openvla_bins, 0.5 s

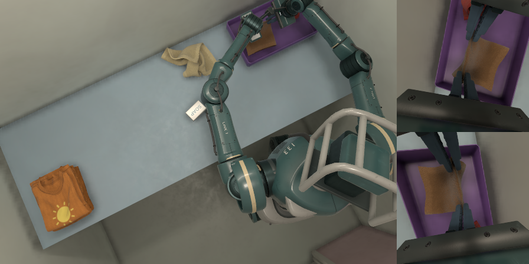R 306 -481 1241, -33 -4 94, -43 -89 -18, 5. L 221 -440 1233, 13 -26 96, 42 89 19, 7. Base. Camera 2061, 0 -13 -99

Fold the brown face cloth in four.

119 106 141 141 122 128 11 120 105 140 141 122 129 12 128 128 128
